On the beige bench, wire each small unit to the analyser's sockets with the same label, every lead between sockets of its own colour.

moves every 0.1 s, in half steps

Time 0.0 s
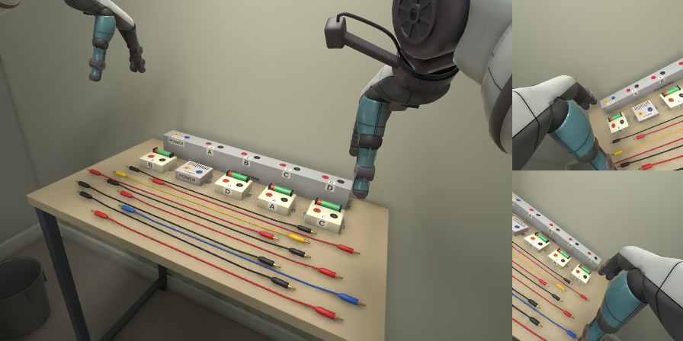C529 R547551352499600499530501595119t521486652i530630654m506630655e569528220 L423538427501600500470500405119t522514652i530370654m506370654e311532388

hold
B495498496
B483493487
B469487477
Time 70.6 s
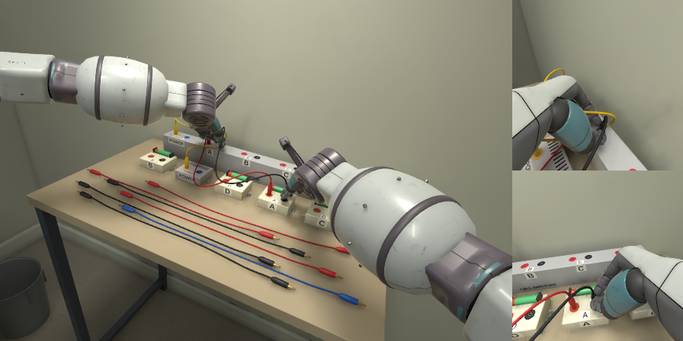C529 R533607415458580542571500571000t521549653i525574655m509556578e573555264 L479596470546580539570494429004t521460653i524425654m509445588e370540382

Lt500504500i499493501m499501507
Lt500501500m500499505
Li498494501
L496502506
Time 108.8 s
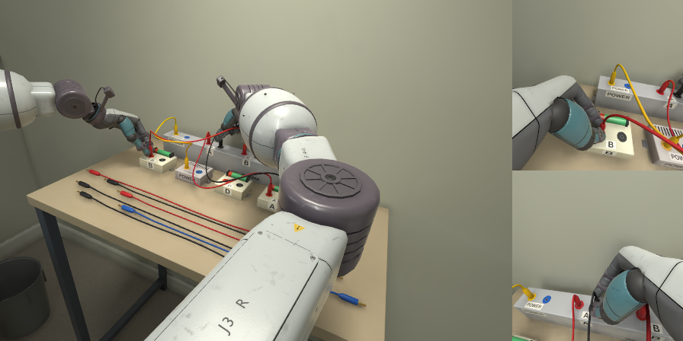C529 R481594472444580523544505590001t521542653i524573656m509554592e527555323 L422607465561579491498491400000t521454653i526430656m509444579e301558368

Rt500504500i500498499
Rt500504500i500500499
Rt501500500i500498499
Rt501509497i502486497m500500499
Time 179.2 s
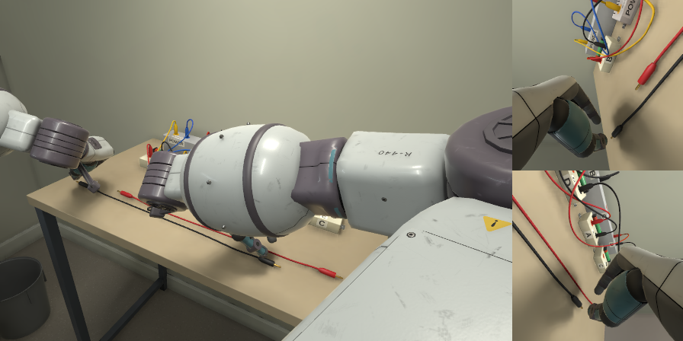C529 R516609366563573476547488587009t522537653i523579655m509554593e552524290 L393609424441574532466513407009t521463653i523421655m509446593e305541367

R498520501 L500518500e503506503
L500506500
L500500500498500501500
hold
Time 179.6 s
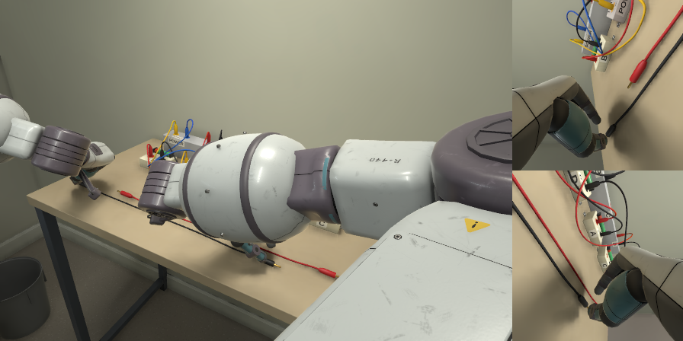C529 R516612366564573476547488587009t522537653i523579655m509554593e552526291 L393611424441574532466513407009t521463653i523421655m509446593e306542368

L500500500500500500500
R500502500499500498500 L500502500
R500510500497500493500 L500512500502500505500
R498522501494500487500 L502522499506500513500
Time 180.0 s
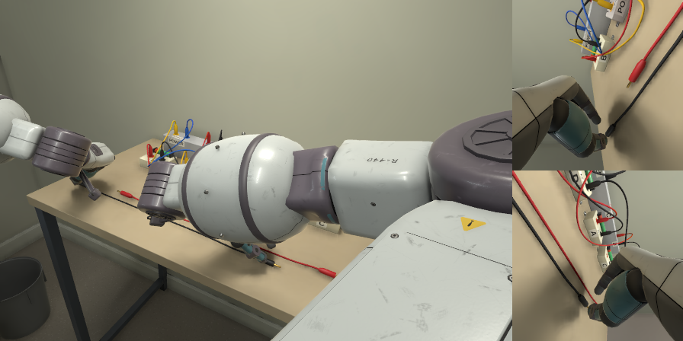C529 R516613366565572475547488587009t522537653i523579655m509554593e551526293 L393612423440573533465513407009t521463653i523421655m509446593e306542368

R499534503491500480500 L504532500509498520500
R497536503490500476500 L506536499510498524500
R499530503491500484500 L502530499507500517500
R498522501e489504516 L499522498503500507500
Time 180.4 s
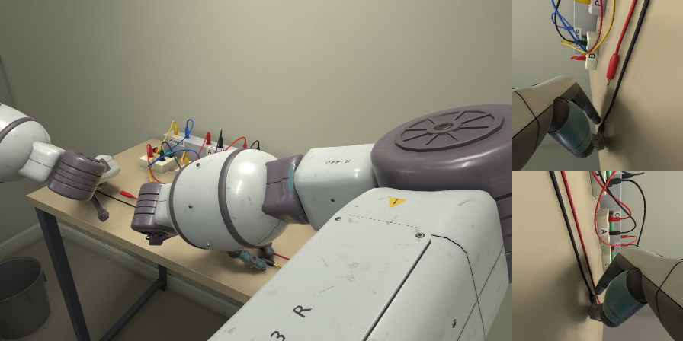C529 R516619366574561471545487588009t519537653i523579655m509554593e545529301 L394617424430562536464514408008t517463652i523421655m509446593e315543373

L497516499t505500501
R502508499 Lt507501502
Rt505497501 Lt508502502
Rt506497501 Lt509503502
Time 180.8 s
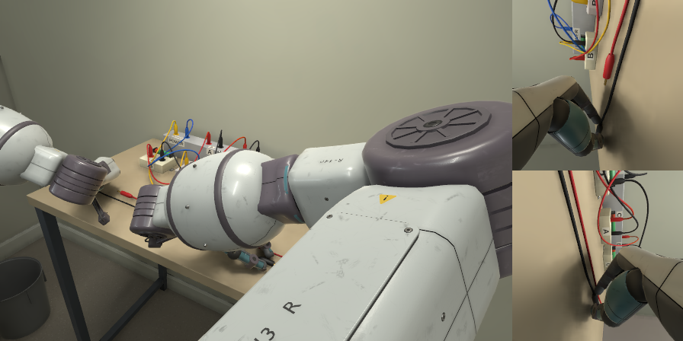C529 R516619366574560470545487588007t517540652i523579655m509554593e544529302 L394618423429561537464514408007t516460653i523420655m509446593e316544374

Rt505499501i500498500 Lt508500501i500503500
R503508501t504503501i500495500 Lt506496501i501506500
Ri501495500
R503508501t504503501i501494500 L495514504t506495500i501508499
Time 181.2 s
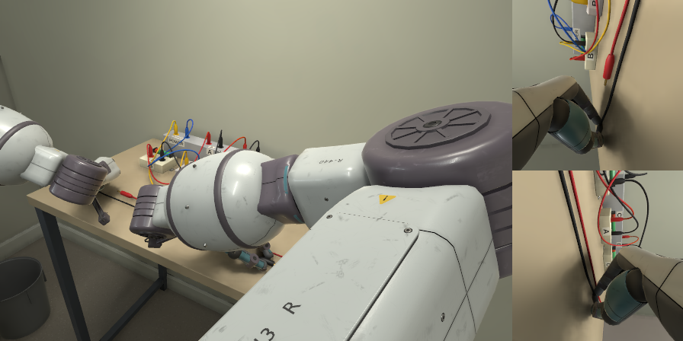C529 R516619366574560470545487588004t517541653i523576655m509554593e544529302 L394618423429561537464514408005t516459653i523421656m509446593e317544374

Rt504505500i501493499 Lt505493500i501509499
Rt504506500i501492499 Li501509499
Rt504506500i501492499 Lt505494500i501509499
Rt504505500i501492499 Lt505494500i502511499
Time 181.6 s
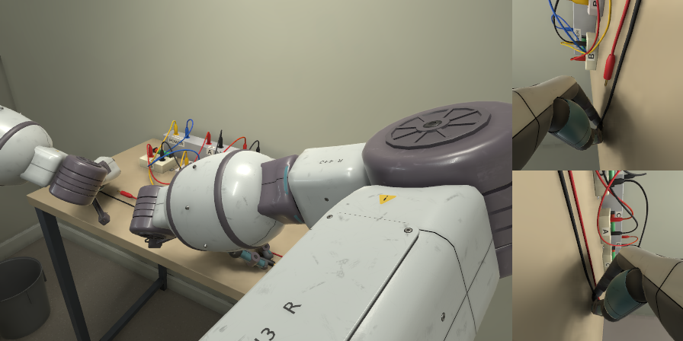C529 R516619366575560471545487588000t518545653i524574656m509554593e544529302 L394618423430561537464515408000t517454653i523424657m509446593e316544374

R502508499t504503499i501493498 L496514502t505499500i502511499
R503500501501500502500t504510496i502486495m500500497 L496506502497500497500t505493498i502512496m500500499e494494496
R501490502502500505500t505516494i504480492m500499496 L500496500496500495500t505487495i503519493m500500496
R500472504502500510500t505519493i504479492 L507478497494500492500t506479493i504523491
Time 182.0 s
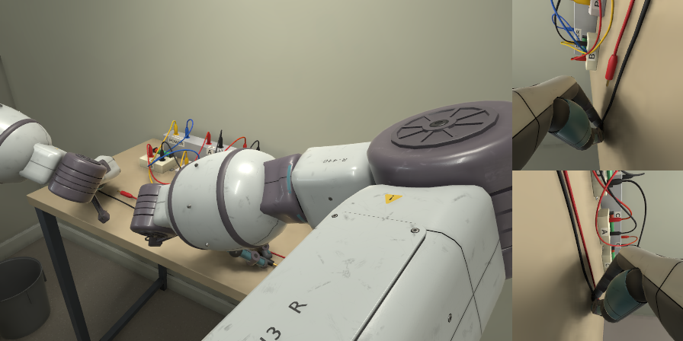C529 R516618366573562472545487588000t519546653i525570655m509554590e544528301 L394617423431562537464514408000t518454653i524428656m509446590e316543373

R501454506505500515500t503514496i502487496m500500496 L518460496492500486500m500500496
R508442508509498520500t502509498i500492498m500500496 L533442496489500479500t504485495i503514495m500500496
R515438509511498526500m500500496e541474434 L546436495487500475500t503491497i502510497m500500496e494474492
R523434514514498531500m500500496e547478423 L564432492487500471500t503490497m500500496e507472495
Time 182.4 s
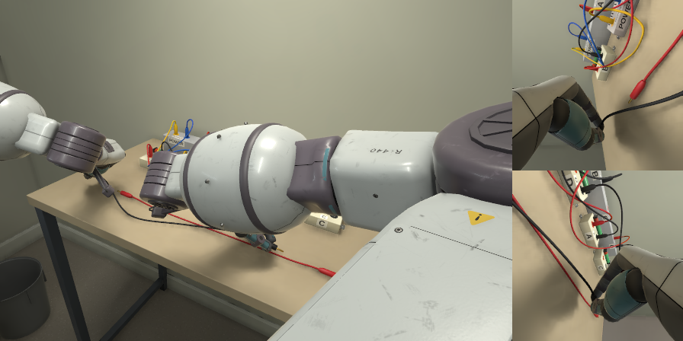C529 R517607369563574476546489588000t519546653i524571656m509554585e551524291 L402606422442575531466513407000t519454653i525428656m509446585e313539371

R530434518515500535500m500500496e553490416 L579432487485500465500m500500496e513474499
R537436521516500537500t503511497i502489496m500500496e555502411 L592436480482500464500m500500496e520480506
R543440523515498539500t503513496i502487495m500501497e551510412 L600440474481500462500t503489497i501512496m500500496e530482509
R546446521517498539500t503515495i502485495m500501498e551528417 L605446472481500462500t503490497i501511496m500499497e538486512
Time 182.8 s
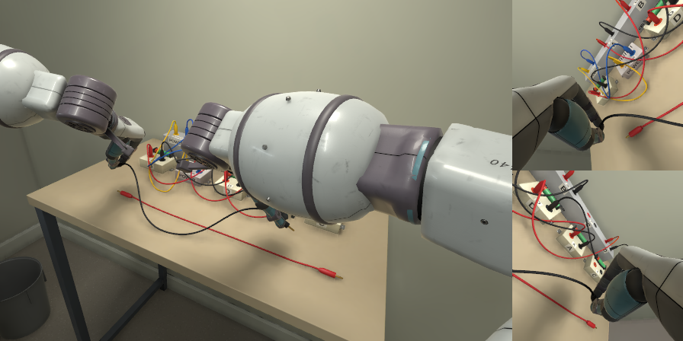C529 R524594374540590485549492587000t519546653i524571655m509554580e562523274 L423593417464591521469509405000t519454653i524428656m509446581e318535372

R549452522517498538500t503517494i503484494m500501498e551552423 L610450472483502462500t503488497i502512496e541492515
R554456524517498538500t503518494i503482494m500501498e546554430 L611454480483502462500t503485495i502514495m500499499e541498515
R557458525518498540500t504518494i504481493m500501499e537542434 L612458491481500460500t503484495i502516495m500499499e546502515
R558460527518498540500i503481493e530532439 L614460501481500460500t504482494i503518494e546506515
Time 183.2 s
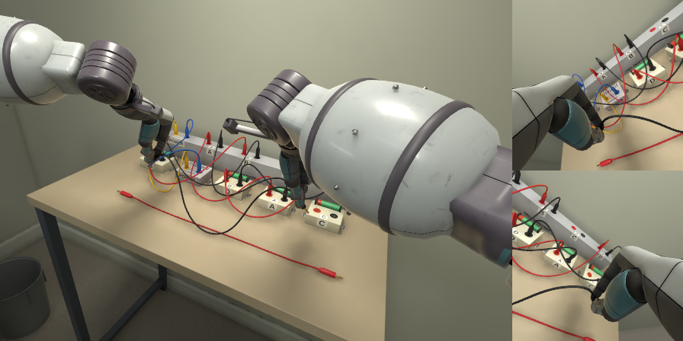C529 R534584379513599497550496587000t519547653i526571655m509556579e571532259 L448583413490599508471505405000t518453653i524428656m509444579e328533376

R558464527518498540500e524532446 L613464505482500460500t504481493i503520493e547512517
R560470528518500540500e519532454 L616468511482502460500t504480493i504521492e549516518
R563472529518500540500 L616472517482502460500e549524518
R566476530517498538500 L616476521483500462500e554528518
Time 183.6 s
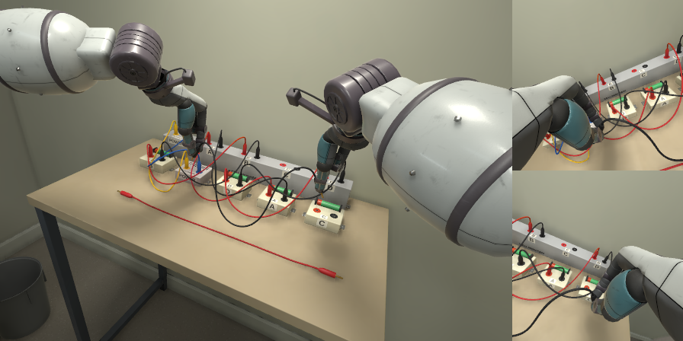C529 R545578386485598508550500587000t518546653i524570655m509556579e575539249 L474576414518598495470500405000t518453653i525429656m509444579e339536379

R564480531517498538500 L618482521483500462500e560530517
R564484531516500537500 L620484520484500463500
R562488532515500535500 L620490520487500464500
R559492531514500531500 L619492518487500466500e575538513
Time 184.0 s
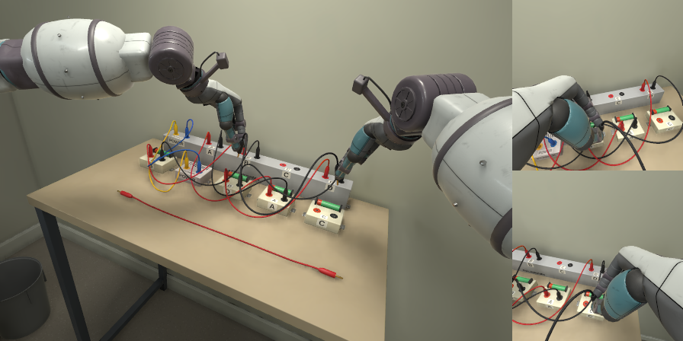C529 R555574392463591517549504587000t518546653i524570655m509556579e577545247 L497572417539591485470497405000t517453653i526429656m509444579e354542383

R557498530513500529500 L617498512489500470500e576534508
R547500528512500523500t505516495i503484494 L604502507491500475500e570526505
R537502521510500518500t504518494i503483493 L585506504494498481500
R526504515505500511500i503482493 L561506504496498486500
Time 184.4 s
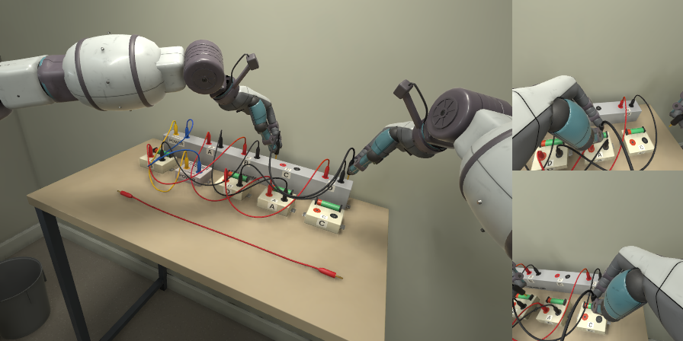C529 R565573398447582523547505588000t518546653i525570655m509556579e577550249 L519571419554581478469495405000t517453653i526429656m509444579e369548384

R516500511503500507500t504513496i502487496 L540506502498500490500
Rt504508498i501492498 L520504500t506480493i502520492
R501500502 Lt506486495i501514495
Lt505490497i500509497
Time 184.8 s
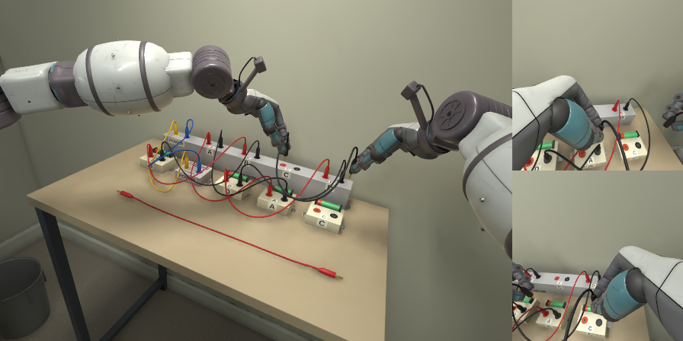C529 R567573400445580524547506588000t519546653i524571656m509556579e577551250 L525571419557579477468495405000t517453653i524429656m509444579e373550384

hold
hold
hold
hold
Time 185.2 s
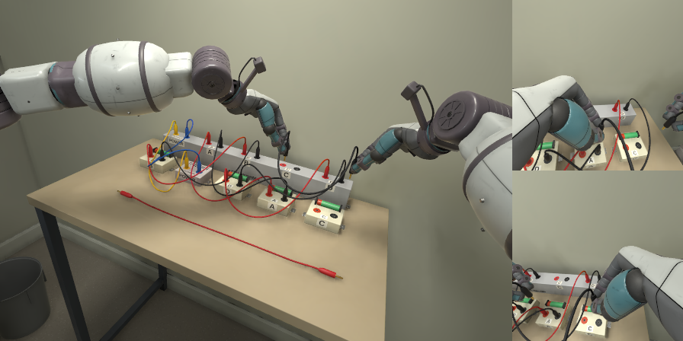C529 R567573400445580524547506588000t519546653i524571656m509556579e577552250 L525572419557579477469495405000t519453653i524428656m509444579e373550384

hold
hold
hold
hold
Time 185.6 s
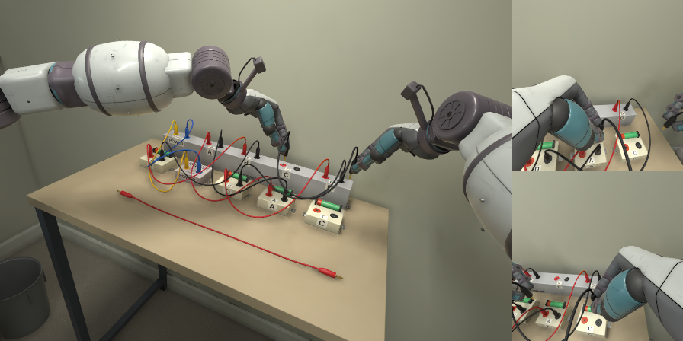C529 R567573400445580524547506588000t519546653i524571656m509556579e577552250 L525571419557579477469495405000t519453653i524428656m509444579e373550384

hold
hold
R498498501500502500500 L506500515
R496498502500506500500 L515498530498500501500
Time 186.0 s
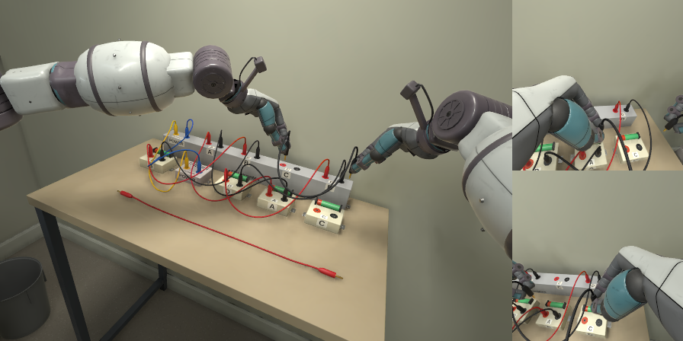C529 R567573400445580525548506587000t519546653i524571656m509556579e577551250 L526571421557579477469495405000t519453653i524428656m509444579e374550384

R495502504500512500500 L529500553498502501500e546502495
R495508504500518500500 L542504571496504502500e570502491
R495520504500524500500 L548512584497506503500t503489497i502511497e588510486
R493536505500530500500 L549522583497506503500t503487496i502513496e599516481
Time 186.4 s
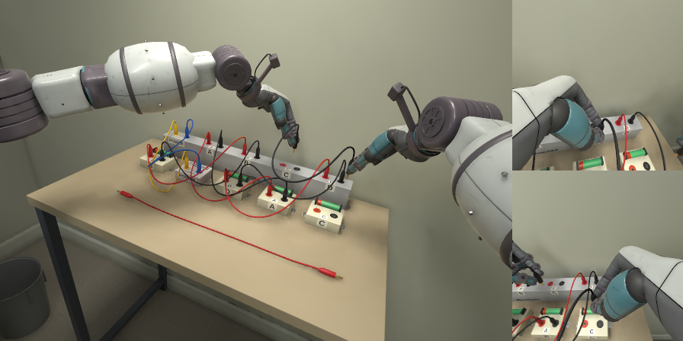C529 R566576401449580533560506580000t519546653i524571656m509556579e577550248 L534573436555579472465491407000t519453653i524428656m509444579e388551382

R493562503499534498500e503498486 L543536573496506502500t503485495i502515495e593522479
R493578503499534498500t502509497e504502489 L535546559496506502500t504483495i503517494
R495580502500528500500t502510497i502490497 L522550541498504501500t504482494i503519493
R496576502498518501500t502509497i502491497 L512550523498502501500t505480493i504520492
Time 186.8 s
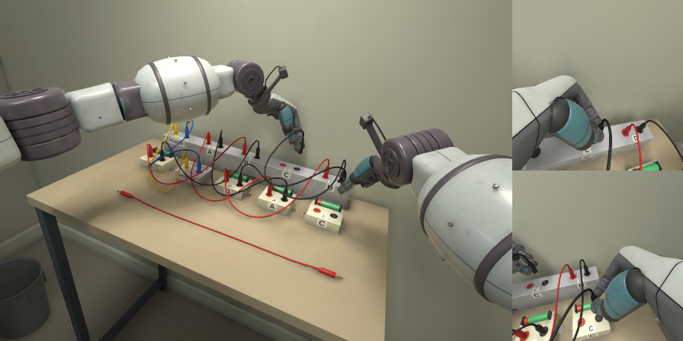C529 R565592402458580543576506564000t519546653i524571656m509556579e578551246 L540582446552579467461488409000t518453653i524428656m509444579e405556377

R498564501500510500500 L506542513t504483494i503517494
R498552501i501491497 L502536506t504488497i502511497
R499536498 L501526502t503490497i500509497
R500522500e500500500 L500518500
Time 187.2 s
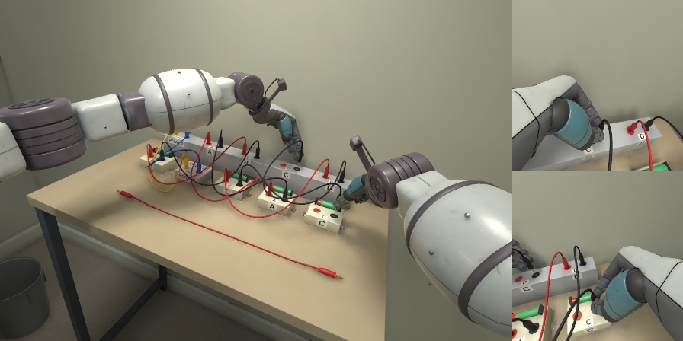C529 R565602402459580544578506562000t519546653i524571655m509556579e578555246 L541589447552579467461488409000t518453653i524428656m509444579e407561377

R500508500 L500510500t503491497i501511497
R500502500
hold
hold
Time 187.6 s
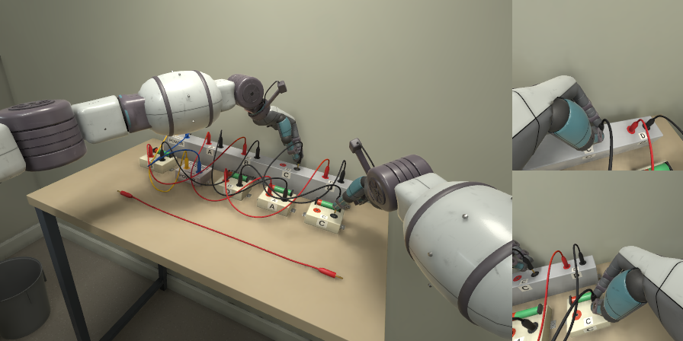C529 R565602402459580544578506562000t519546653i524571655m509556579e578555246 L541590447552579467461488409000t518453653i524428656m509444579e407561377

hold
hold
R500504500 L498502501
R500508500 L498504501502500499500
R500510500 L498508501
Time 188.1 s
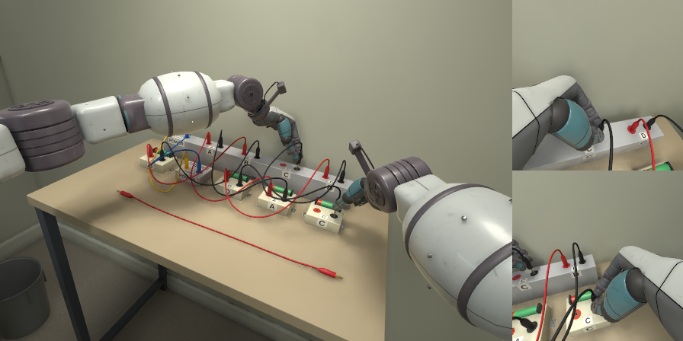C529 R565603402459580544578506562000t519546653i524571655m509556579e578555246 L540590448552579468461489409000t518453653i524428656m509444579e407562377

R500512500 L500510500
R500512500 L500512500
R502512499 L502512499
R500508500
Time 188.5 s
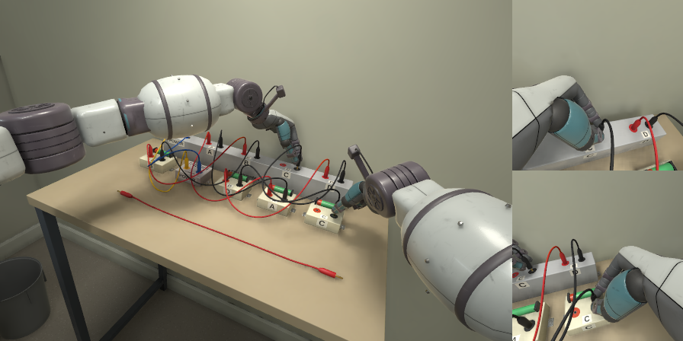C529 R565605402459580544578506562000t519546653i524571655m509556579e578556246 L540592448553579468461489409000t518453653i524428656m509444579e406563377

L500504500t503488497
Lt503486496i502512496
Lt503488497i502511497
Lt503487496i502513496
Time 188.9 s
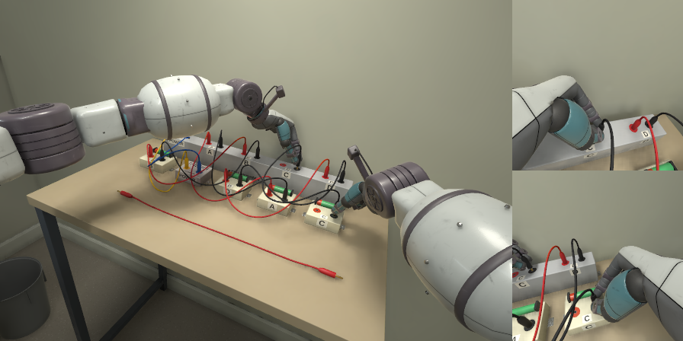C529 R565606402459580544578505562000t519546653i524571655m509556579e578556246 L540593448553579468461489409000t518453653i524428656m509444579e406563377

Rt502512497i502489496 L502504499t503484495i502515495
R501510502t502514496i502487495 L503510501t504482494i503518494
R502516504t502516495i502485495 L503518503t504481493i503519493
R502522504t503517494i503483494 L505522502t504480493i503520493
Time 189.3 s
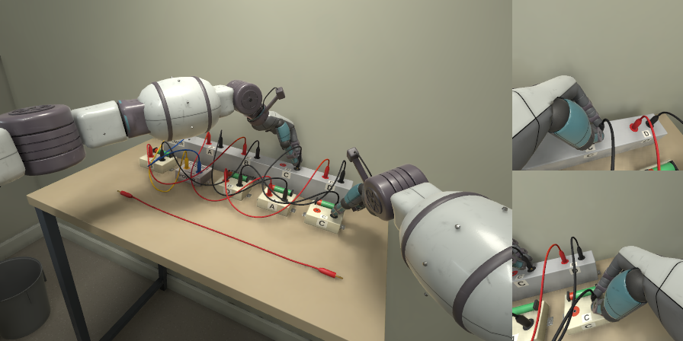C529 R565607402459580544578505562000t518546653i524571655m509556579e578557246 L541594448553579468461489409000t518452653i524429656m509444579e407564377

R502522504t503519493i503482493 L503526503
R502526504 L503528501t504481493
R502530504t503518494 L503534503e500504500
R502534505 L504540505499500503500e504508498
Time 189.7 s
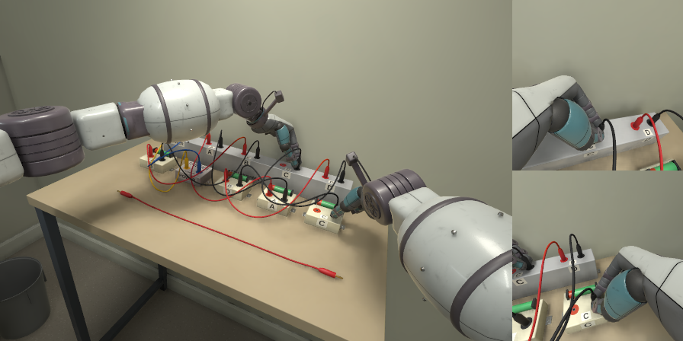C529 R565609402459580545578505562000t519547652i524571655m509556579e578558246 L540596448553578468461489409000t519453653i524430656m509444579e407565377

R502538505 L506540504
R502538505t504517494i503481493 L506540504t505481493i504520492
R502534505 L506536504
R502520505 L508522503
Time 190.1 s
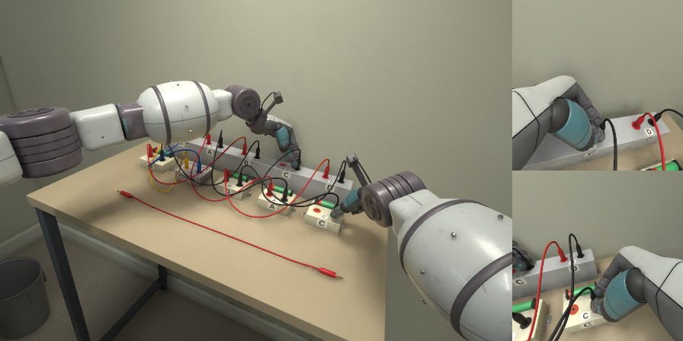C529 R565609402459579545578505563000t520547652i524571655m509556579e578559246 L540596448553578468461489409000t520454653i526430655m509444579e407565377

R502506504 L507506501
R500504504 L507502501
hold
hold
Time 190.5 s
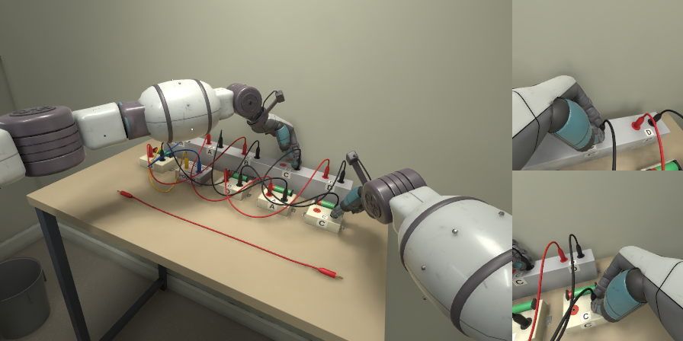C529 R565609402459580544578505562000t519547652i524570655m509556579e578558246 L540596448552579468461488409000t519454653i526431655m509444579e407565377

hold
R501506502t502509498i501490497 Lt502490497i500510497
Rt501500500i500499500 Lt501500500i500501500
Rt500499500i500501500 Lt500501500i500499500
hold
Rt500499500i500501500 Lt501500500i501499500
Ri500501500 Lt501501500i500499500
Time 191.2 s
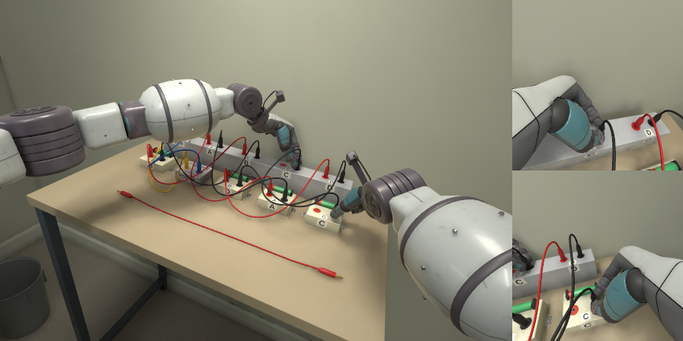C529 R565609402459580544578506562000t519545653i524573655m509556579e578558246 L541596448552579468461489409000t518457653i526429656m509444579e407564377

Rt500495500i499505500m500500501 Lt501504500i500495500m500500501
Rt502492500i499508499m500500502 Lt502508500i498492499m500501506
Rt503491500m500499509 Lt503509500m500502509
Rt502496500m500499506 Lt503505500i498496500m500502509
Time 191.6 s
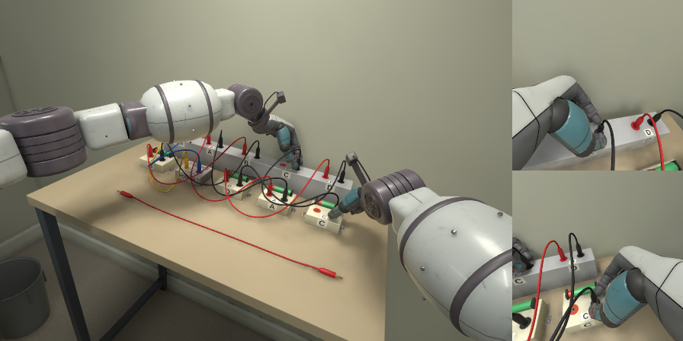C529 R565609402459580544578506562008t521537653i524576653m509555584e578558246 L541596448552579468461488409010t521464653i524421655m509446586e407565377

Ri499506501m500499509 Lt501500500m500500507
Ri499505502m500500507 Lm500499505
R504496500i499505502 L497498503m500500503
R510486493 L492488506t500499500m500500502
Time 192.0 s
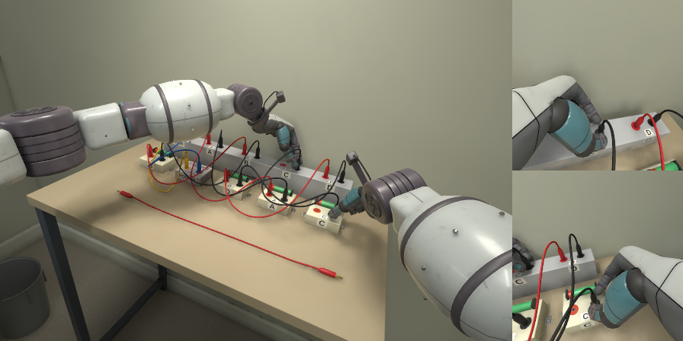C529 R565609402459580544578506562009t521537653i523578655m509554592e578558246 L541596448552579468461488409010t521463653i524421655m509446592e407565377

R519470483i499505501e503486481 L483474512
R527450473e504480470 L472458516
R532430462499500498500i500499500e504476463 L459440522501500502500e476466506
R535418456497498497500i500497500e504476459 L446422526502500504500m500500501e468452507
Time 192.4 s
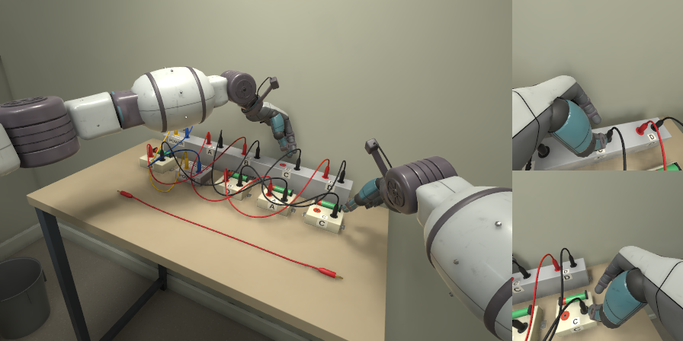C529 R571597395460581544578505562011t521537653i523581655m509555592e579555240 L534586451552579469462489408009t521463653i524421655m509446592e403561378

R524422461492496491500 L426418510505500511500
R502446469485494480500i500498499 L401432484510502522500
R482464479482492473500 L387446462515500529500
R475476483481492471500 L380458450515500530500e381438513
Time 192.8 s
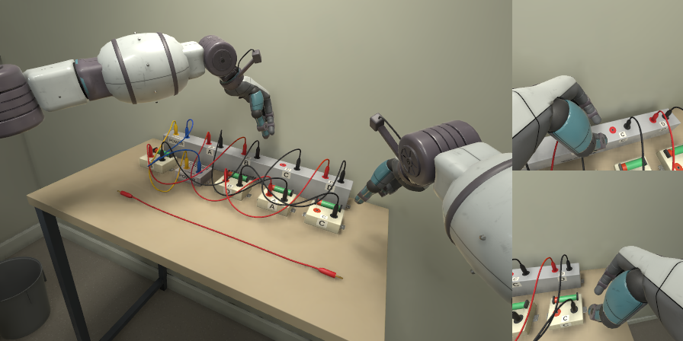C529 R572587389470589534576500566010t521537653i523579655m509555592e579549237 L513573448540589477464492407009t521463653i524421655m509446593e385550382

R472482482481494471500 L379468443515500530500
R470486480481494471500 L380474441515500530500
R470496480479492472500 L380486439514500533500
R470498482481492471500 L380490441514500533500e407454488
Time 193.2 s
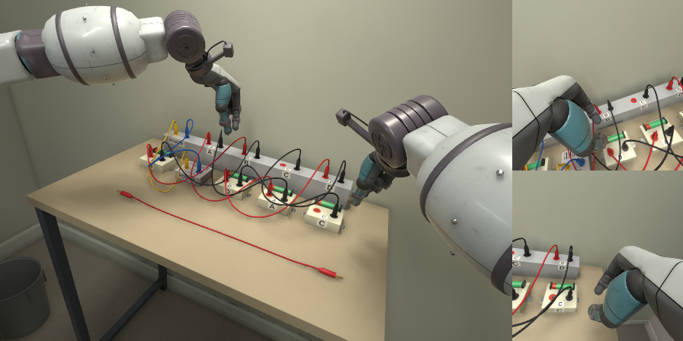C529 R567584384489597520572494570010t521537653i523579655m509555592e578544240 L487569436520597489467496406009t521463653i524421655m509446593e361540383

R469502479481492471500e493474518 L380496441514500533500e411454482
R468504477479492472500 L380500439514498533500e415460480
R465502476478492470500 L380504439514498533500e421468480
R465510474477492468500 L380516441515498535500e428474479
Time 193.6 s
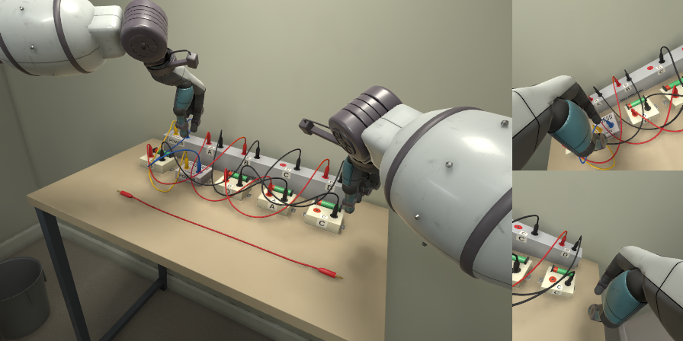C529 R561585378509599506565489575010t521537653i523579655m509555592e576539244 L461569424499600501469500405009t521463653i524421655m509446593e342532379

R464516472479492466500 L382528445517498538500e434478479
R465524469477492467500 L385538446519498540500e441484480
R464532468473492464500 L393556449520498541500e456492484
R465540465472490460500 L399572454522498545500e472498490
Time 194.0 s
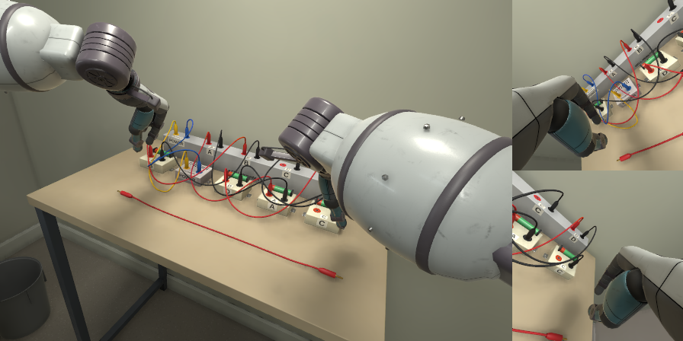C529 R555590371535593491557486581010t521537653i523579655m509555592e574534249 L436579414472595516469507405009t521463653i524421655m509446593e329529375

R464556463472490460500 L417594469523498547500e496508502
R469570463472490460500 L439614485522498545500e525518513
R476578471476492465500 L466620502519498540500e546524521
R485576480482494473500 L490608517515498530500e559530525
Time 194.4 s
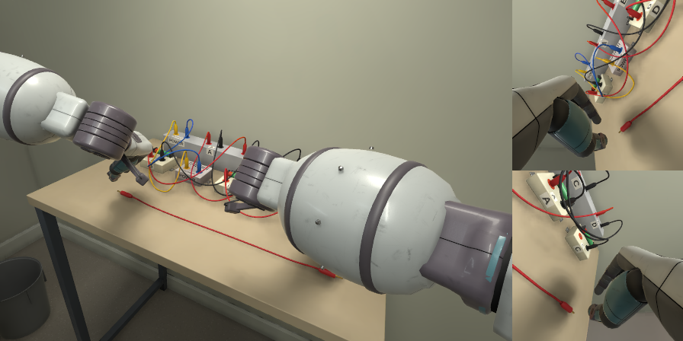C529 R550604363559578479548487587010t521537653i523579655m509555592e571533259 L424601412446579528468512406009t521463653i524421655m509446593e331532376

R491562489488496483500 L506582524510498522500e553528523
R495546493492498492500 L509556520505500511500e537522514
R498526496 L507532512
R499510498
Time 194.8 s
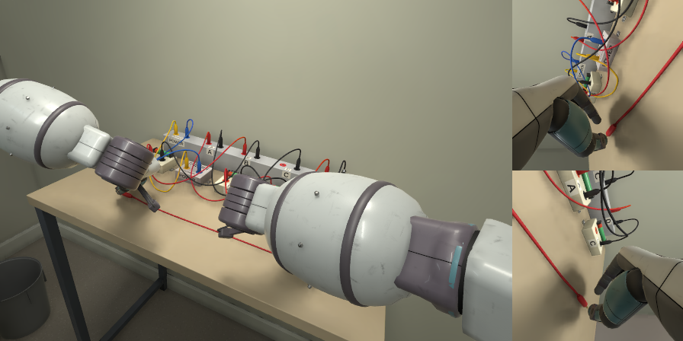C529 R549612362564573477546488588010t521537653i523579655m509555592e570536264 L425611416440574531468513406009t521463653i524421655m509446593e340537380

R498502501500500500500
hold
hold
R500512500498500494500 L500512500502500506500
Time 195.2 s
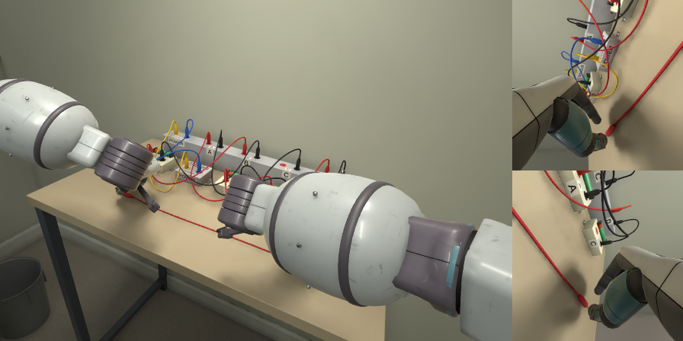C529 R549612362564573477546488588010t521537653i523579655m509555592e570536265 L425611416440574531468513406009t521463653i524421655m509446593e339537380

R500522500494498487500 L502522499506502513500
R499534503491498480500 L504534498510504522500
R497536503490498476500 L503536501510504524500
R496530502493498484500 L502532499507502516500e540504507
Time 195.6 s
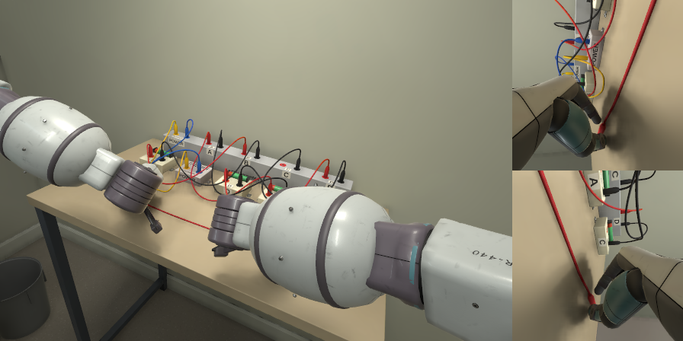C529 R549619362574562473543488590009t521537653i523579655m509555592e567538272 L425617416431563536464514408009t518462653i524421655m509446593e347539381

R498520501 L500522500e517504504
R502512499t502500501 Lt505501501
R503510501500500500500t504500501 Lt507502501
L497512503t508503501i500502499
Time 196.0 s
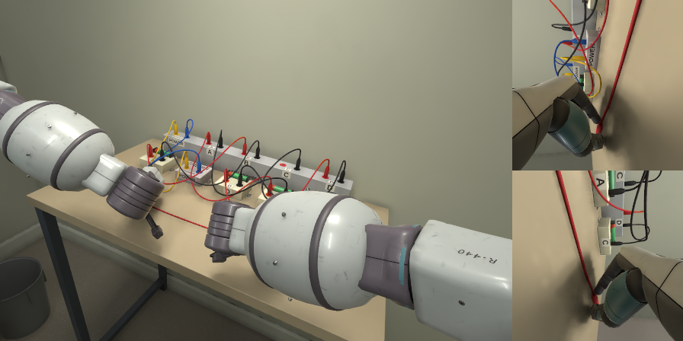C529 R549619362575560473542487590008t518538653i523579655m509555592e566539275 L425618416430561537464514408007t516461652i523420655m509446593e350539382

Rt506498501 Lt509503502
Rt505500501 Lt508501501i501504499
Rt504504501i500496501 Lt506498501i501505500
Lt506497501
Rt504505500i500495500 Li501505500
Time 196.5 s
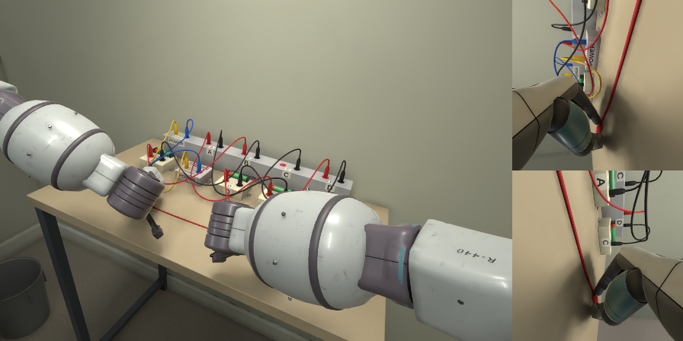C529 R549619362575560473542487590005t517540653i523576656m509555592e566539275 L426618416430561537464514408006t516460653i523421655m509446593e350539382

Rt505507500i501494500 Lt505495501i501507500
R503508503i501492500 Lt505494500i501508499
Rt504506500i501492499 Lt505493500i501509499
Rt503502500i501492499 Lt505493500i501510499
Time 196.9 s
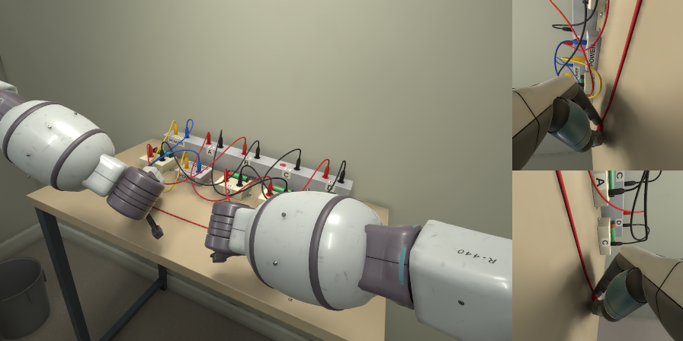C529 R549619362575560474542487590000t518545654i524573657m509555592e566539275 L426618416430561538463515408001t517456653i523423656m509446593e350539382

Rt504508497i502489496m500500499 L497514503i502510499
Rt505515495i503482493m500499496 Lt504499500i501511499
Rt505520493i504478491 Lt505493498i502513496m500500498
Rm500500496 Lt506486495i504519493m500501496
